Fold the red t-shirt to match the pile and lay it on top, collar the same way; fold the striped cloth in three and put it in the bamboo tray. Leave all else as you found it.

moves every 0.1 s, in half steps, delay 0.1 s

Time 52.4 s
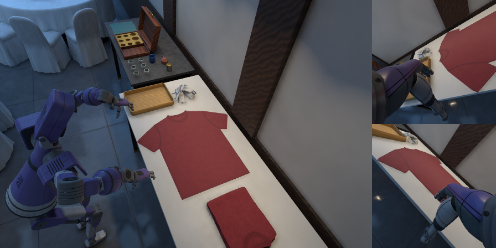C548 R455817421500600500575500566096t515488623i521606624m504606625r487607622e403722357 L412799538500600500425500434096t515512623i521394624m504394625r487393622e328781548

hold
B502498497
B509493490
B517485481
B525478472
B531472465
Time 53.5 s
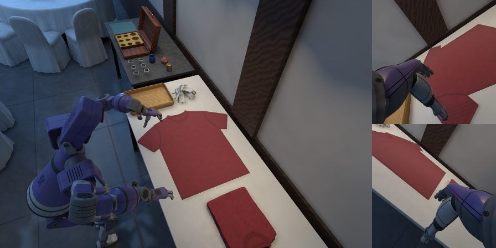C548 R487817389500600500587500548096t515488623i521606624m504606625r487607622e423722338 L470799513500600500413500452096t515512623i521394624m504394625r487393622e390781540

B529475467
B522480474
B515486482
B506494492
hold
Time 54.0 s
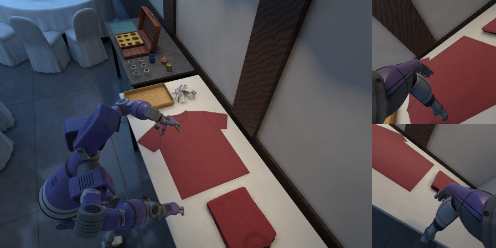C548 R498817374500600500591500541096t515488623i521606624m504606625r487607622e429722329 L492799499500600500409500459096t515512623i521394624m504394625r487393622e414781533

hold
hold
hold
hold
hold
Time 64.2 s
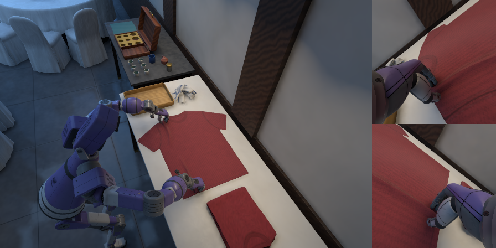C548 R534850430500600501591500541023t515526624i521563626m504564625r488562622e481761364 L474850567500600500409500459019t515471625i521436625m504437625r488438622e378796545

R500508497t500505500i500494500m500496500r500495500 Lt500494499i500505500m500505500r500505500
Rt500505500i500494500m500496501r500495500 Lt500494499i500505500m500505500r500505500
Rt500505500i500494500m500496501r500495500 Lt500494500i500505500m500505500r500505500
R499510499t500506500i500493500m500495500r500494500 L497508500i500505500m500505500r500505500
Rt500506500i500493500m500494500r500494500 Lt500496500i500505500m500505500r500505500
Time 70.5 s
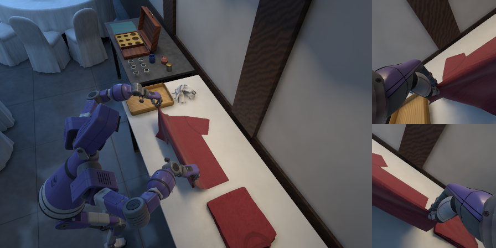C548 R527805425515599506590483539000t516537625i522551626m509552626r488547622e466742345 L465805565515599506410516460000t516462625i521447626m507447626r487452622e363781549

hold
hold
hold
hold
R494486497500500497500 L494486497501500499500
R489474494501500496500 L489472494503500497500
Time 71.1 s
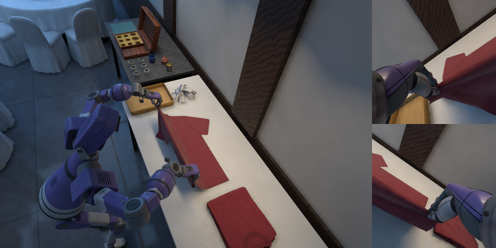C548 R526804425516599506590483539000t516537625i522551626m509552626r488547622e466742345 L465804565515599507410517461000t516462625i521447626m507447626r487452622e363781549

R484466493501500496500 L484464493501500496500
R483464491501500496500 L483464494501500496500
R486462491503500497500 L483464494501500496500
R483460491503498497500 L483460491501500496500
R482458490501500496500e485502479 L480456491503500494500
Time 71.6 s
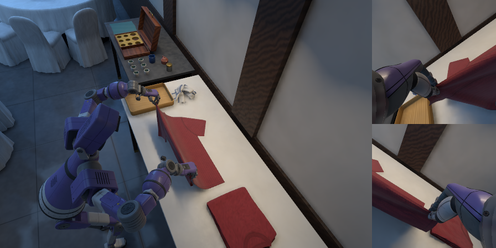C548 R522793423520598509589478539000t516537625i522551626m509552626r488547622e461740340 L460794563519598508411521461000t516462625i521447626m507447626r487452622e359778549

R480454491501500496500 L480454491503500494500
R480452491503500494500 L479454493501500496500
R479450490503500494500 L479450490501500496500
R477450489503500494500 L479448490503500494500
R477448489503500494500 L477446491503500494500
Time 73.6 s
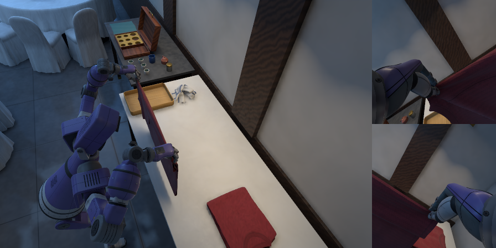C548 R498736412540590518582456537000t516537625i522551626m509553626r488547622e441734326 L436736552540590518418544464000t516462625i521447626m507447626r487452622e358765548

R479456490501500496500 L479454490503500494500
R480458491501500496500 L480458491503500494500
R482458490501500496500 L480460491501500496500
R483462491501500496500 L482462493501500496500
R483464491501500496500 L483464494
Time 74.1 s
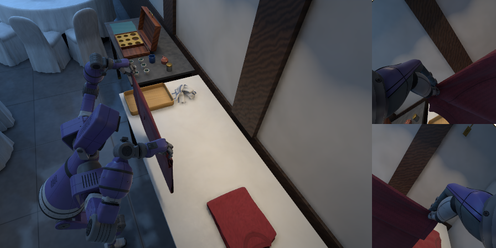C548 R492724409544588519580452536000t516537625i522551626m509553626r488547622e438731326 L430724550544588519420548465000t516462625i521447626m507447626r487452622e362760548

R484468493501500496500 L486468494503500497500
R486470494501500496500 L487470493
R493482496 L492482497
hold
hold
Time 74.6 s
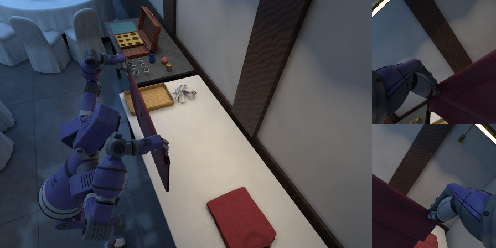C548 R489717408546586520579450535000t516537625i522551626m509553626r488547622e436729326 L427717548545587520420550465000t516462625i521447626m507447626r487452622e365757547

hold
hold
hold
hold
R500500500
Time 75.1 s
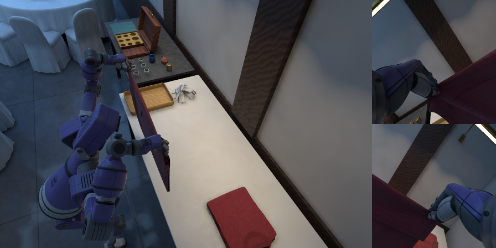C548 R489717408546586520579450535000t516537625i522551626m509553626r488547622e436729326 L427718548545587520420550465000t516462625i521447626m507447626r487452622e365757547

hold
hold
hold
hold
hold
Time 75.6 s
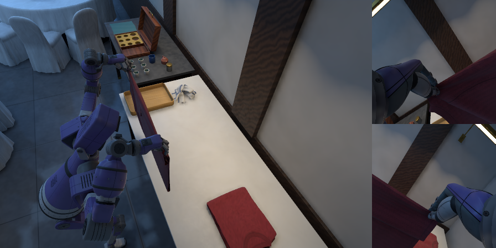C548 R489717408546587520579450535000t516537625i522551626m509553626r488547622e436729326 L427718548545587520420550465000t516462625i521447626m507447626r487452622e365757547

hold
hold
hold
hold
hold
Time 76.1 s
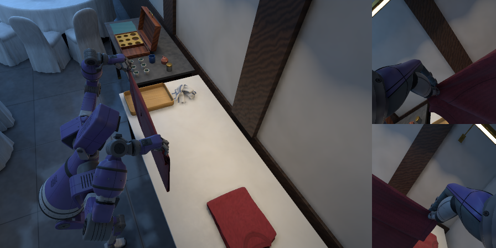C548 R489717408546587520579450535000t516537625i522551626m509553626r488547622e436729326 L427718548545587520420550465000t516462625i521447626m507447626r487452622e365757547

hold
R500514500 L500514500
R500528500501500501500 L500528500
R500534500 L501534501
R500534500499500501500 L500534503497500500500
R503534500 L500532503
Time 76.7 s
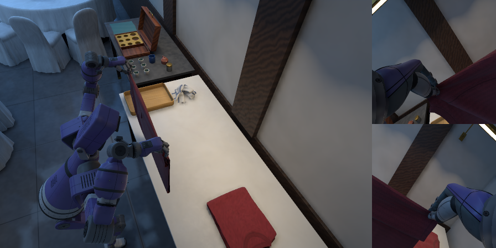C548 R489723408545587520579450535000t516537625i522551626m509553626r488547622e437733324 L427724549545587520420550465000t516462625i521447626m507447626r487452622e359762548

R504532501500502503500 L503532503
R507530504 L508528503500500503500
R513526507500500503500e516510501 L513524507
R524522510499500504500 L524522513499500501500
R534520514497500503500 L534522517497500503500
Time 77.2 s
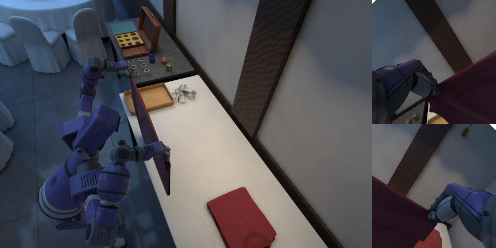C548 R492732409543588520581452535000t516537625i522551626m509553626r488547622e440735324 L429731550544588520420548465000t516462625i521447626m507447626r487452622e354765548

R542520517497500503500 L542522520499500504500
R548520520 L547520521499500504500
R549522521500500503500 L548522520
R548524520499500504500 L548524520499500501500
R544526519 L544526521499500504500
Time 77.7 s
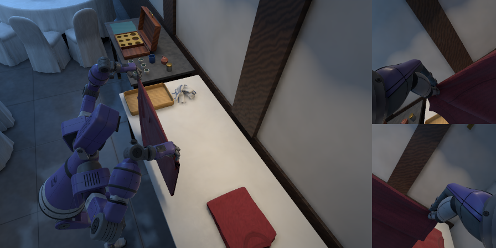C548 R504738414540590518582456536000t516537625i522551626m509553626r488547622e444732329 L442738555541589518418545464000t516462625i521447626m507447626r487452622e361767549

R541528519500500503500 L540526520e514502500
R541528516499500504500 L540530517499500504500
R540530514499500504500 L537530517499498504500
R540532517499500504500 L540532517499498504500
R540534517499500504500 L540532517499500504500
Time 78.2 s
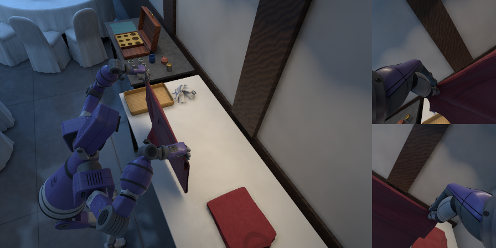C548 R516747420536592516584460537000t516537625i522551626m509553626r488547622e450731334 L454747560537592516416540463000t516462625i521447626m507447626r487452622e367768549

R540534517497500503500 L538534519499500504500
R538534516497500503500 L538536516499500504500
R538534516499500504500 L537534517499500504500
R538534516499500504500 L537534517497500503500
R538534516499500504500 L537534517499500504500
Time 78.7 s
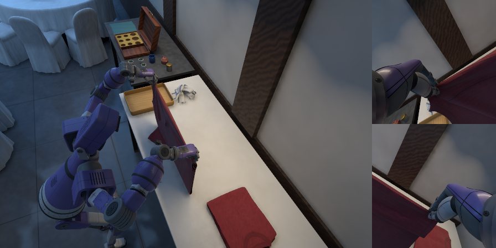C548 R526755424533593515586464537000t516537625i522551626m509553626r488547622e455730341 L463755565533593514415536462000t516462625i521447626m507447626r487452622e373771549

R537534517499500504500 L537534517499500504500
R535534516499500504500 L537534517499500504500
R534532514499500504500 L535532516499500504500
R534532514499500504500 L532532516499500504500
R532530513497500503500 L531532514499500504500
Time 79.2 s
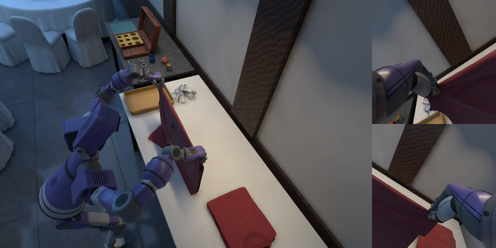C548 R535765428528595513587469538000t516537625i522551626m509553626r488547622e461731349 L473765569529595512413531462000t516462625i521447626m507447626r487452622e381773548

R532530513497500503500 L531532514499500504500
R532530513499500504500e523514523 L531530514499500504500
R530530513 L530530513
R528528511500500503500 L528528511500500503500
R527526510499500504500 L525526511499500504500
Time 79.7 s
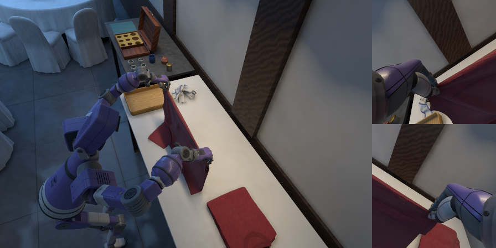C548 R544774432525596511588473539000t516537625i522551626m509553626r488547622e467734355 L482774573525596511412528461000t516462625i521447626m507447626r487452622e388775546

R524526510 L523524511
R523524509499500501500 L523524511499498501500
R521522507497500503500 L521522510497498503500
R520522509 L520522509499500504500
R518520507500502503500 L517518509
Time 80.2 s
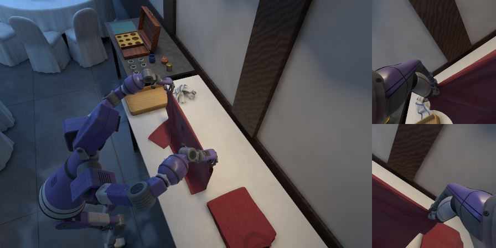C548 R550780435521597510589477539000t516537625i522551626m509553626r488547622e471737362 L488780576522597509411524460000t516462625i521447626m507447626r487452622e394776544

R511512506 L511512506
R504502501500500500500
hold
hold
hold
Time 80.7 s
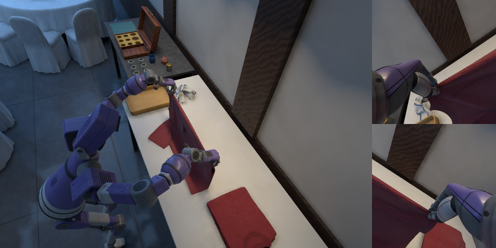C548 R552783436520597509589477539000t516537625i522551626m509553626r488547622e472737363 L490782576521597509411523460000t516462625i521447626m507447626r487452622e395776544

hold
hold
hold
hold
hold
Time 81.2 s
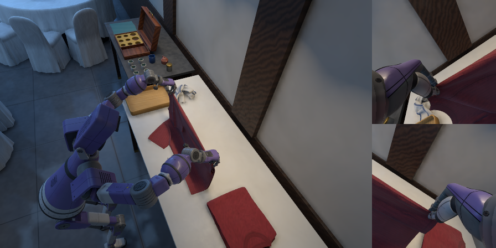C548 R552783435520597509589477539000t516537625i522551626m509553626r488547622e472737363 L490782576521597509411523460000t516462625i521447626m507447626r487452622e395776544

hold
hold
hold
hold
hold
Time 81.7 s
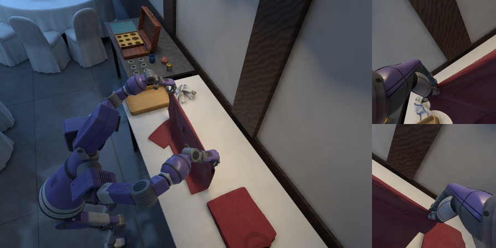C548 R552783435521597509589477539000t516537625i522551626m509553626r488547622e472737363 L490782576521597509411523460000t516462625i521447626m507447626r487452622e395776544

hold
hold
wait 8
R499500499
R497500497 L496500499 B501500500
R496498496 L494498497 B502501500
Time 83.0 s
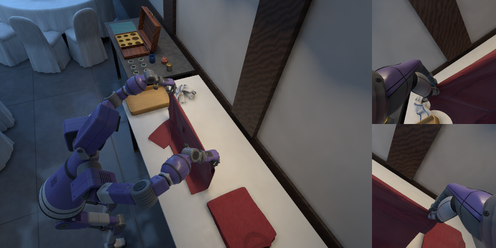C548 R552783435520597509589477539000t516537625i522551626m509553626r488547622e472737363 L490782576522597509411523460000t516462625i521447626m507447626r487452622e395776544

R496500496 L496500496e490494504 B503501500
R493500496 L493500496 B504501500
R492500491 L492500494 B505502500
R490500490 L490500490 B506502500
R489500491 L489500491 B507502500
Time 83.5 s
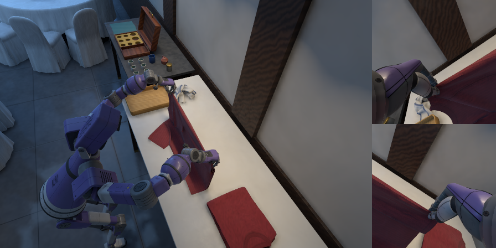C548 R552783435521597510589477539000t516537625i522551626m509553626r488547622e473737362 L490782576522597509411523460000t516462625i521447626m507447626r487452622e394776547

R489500489 L486500491 B508502500
R486500486 L484500487 B509503500
R484500487 L484500487 B510503500
R484500487 L483500489 B511503500
R483500486 L483500486 B512504500
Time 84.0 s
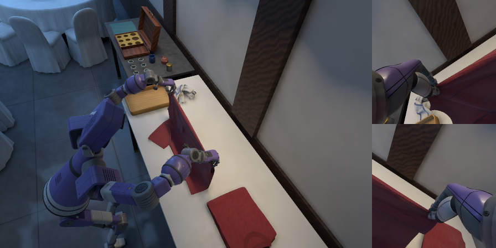C548 R552783435521597510589477539000t516537625i522551626m509553626r488547622e475736361 L489782576522597509411524460000t516462625i521447626m507447626r487452622e393777552

R482500482 L480500483 B512504500
R479500482 L479500484 B513504500
R479498482 L479498482 B513504500
R477500480 L479498482 B514504500
R477500480 L476500482 B514504500
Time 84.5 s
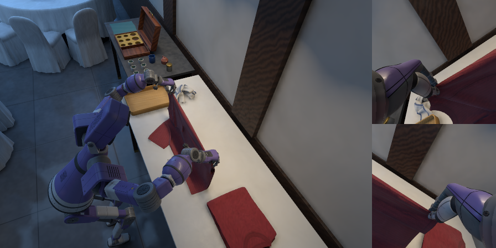C548 R552783435521597509589477539000t516537625i522551626m509553626r488547622e477737359 L490782576522597509411524460000t516462625i521447626m507447626r487452622e393778558

R477500480 L475500480 B515504500
R476500479 L476500479 B516505500
R476500479 L477500480 B516505500
R476500479 L475500480 B516505500
R475500477 L473500479 B516505500
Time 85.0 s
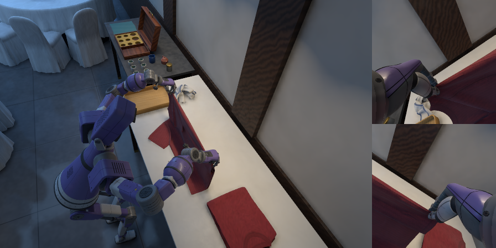C548 R552783436521597510589477539000t516537625i522551626m509553626r488547622e480738357 L490783577522597509411524460000t516462625i521447626m507447626r487452622e392779565

R475500477 L473500479 B516505499
R473500479 L475500477 B516505499
R476500479 L476500479 B516504500
R475500477 L473498479 B516504500
R475500477 L475498477 B516505500
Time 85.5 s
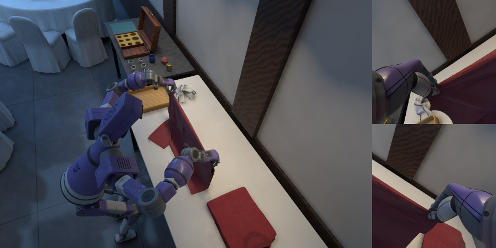C548 R552782435521597509589477539000t516537625i522551626m509553626r488547622e482742355 L490782576522597509411524460000t516462625i521447626m507447626r487452622e393778571

R476500479 L476500479 B515505500
R475500480 L476500482 B515505500
R477500480 L476500482 B515504500
R477500480 L476500479 B515504500
R477500480 L477500480 B515504500
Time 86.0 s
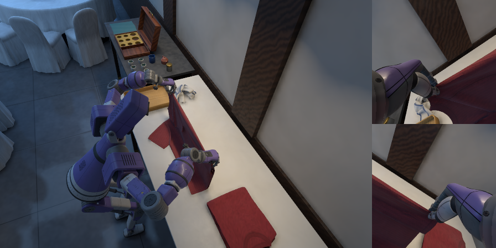C548 R552783435521597509589477539000t516537625i522551626m509553626r488547622e485747354 L490782576522597509411524460000t516462625i521447626m507447626r487452622e393777577

R479500482 L479500484 B514504500
R480500483 L479500484 B513504500
R480500483 L480498483 B512504500
R482498484 L482498484 B511504500
R483500486 L483500486 B511503500
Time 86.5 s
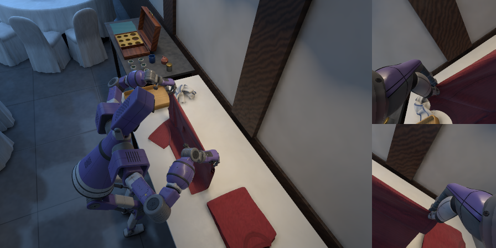C548 R552783435521597509589477539000t516537625i522551626m509553626r488547622e487752354 L490782576522597509411524460000t516462625i521447626m507447626r487452622e393776581

R483500486 L483500489 B510503500
R486500486 L486500489 B509503500
R487500487 L486498489 B508503500
R487500490 L487498490 B508502500
R492500491 L490500490 B507502500
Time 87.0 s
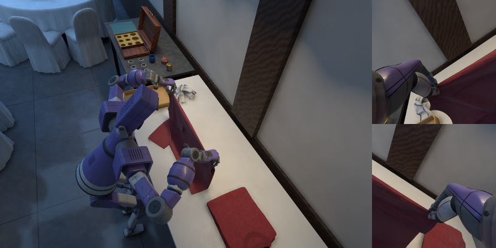C548 R552783435521597509589477539000t516537625i522551626m509553626r488547622e489758354 L490782577522597509411524461000t516462625i521447626m507447626r487452622e393774584

R494500491 L493500493 B505502500
R492498494 L492500494 B504501500
R493498496 L492500497 B504501500
R496500496 L497500497
L499500499
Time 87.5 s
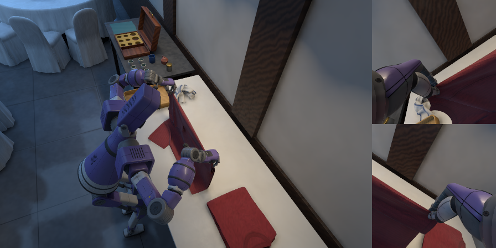C548 R552783436521597509589477539000t516537625i522551626m509553626r488547622e489760355 L490783577522597509411523460000t516462625i521447626m507447626r487452622e393774585

B501500500
hold
hold
hold
hold
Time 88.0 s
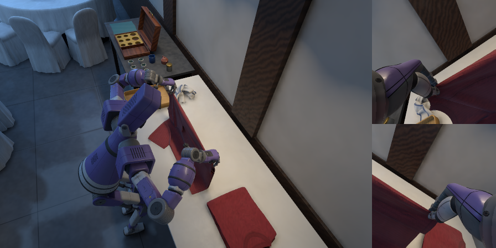C548 R553783436521597509589477539000t516537625i522551626m509553626r488547622e490760355 L490782577522597509411523460000t516462625i521447626m507447626r487452622e393774585

hold
hold
hold
hold
hold
